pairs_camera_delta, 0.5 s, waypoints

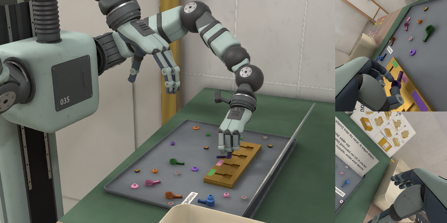R -27 -56 887, 1 93 37, 84 19 -51, 81, tips 13 -10 103, 18 89 104, 3 90 105, -11 90 102. L 146 106 1140, 0 98 20, 48 -17 86, 6, tips 14 -25 91, 15 -50 92, 5 -37 56, -9 -35 50. Base. Camera 549, -1 -93 -36

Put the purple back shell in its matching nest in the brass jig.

R: position x=+0 y=+0 z=+0 | L: position x=+26 y=-7 z=+17 rotation rx=-2.1 ry=+19.6 rz=+8.4 grip=-6 thumb thumb_x=+1 thumb_y=-3 thumb_z=-1 index index_x=+0 index_y=+3 index_z=-2 middle middle_x=+0 middle_y=+0 middle_z=+0 ring ring_x=+0 ring_y=+0 ring_z=+0 | base forward=+0 left=+0 turn_left=+0.0
